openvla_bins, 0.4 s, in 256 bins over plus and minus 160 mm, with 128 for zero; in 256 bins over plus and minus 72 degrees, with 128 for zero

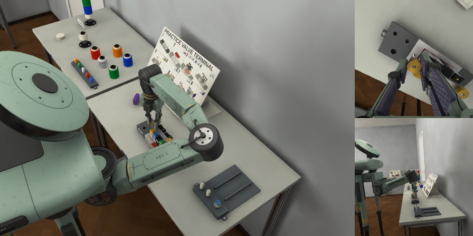R -101 15 1414, -1 70 71, 92 28 -26, 23. Base. Camera 1115, 1 -70 -71

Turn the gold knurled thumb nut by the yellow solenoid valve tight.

128 128 128 127 167 167 0 128 128 128
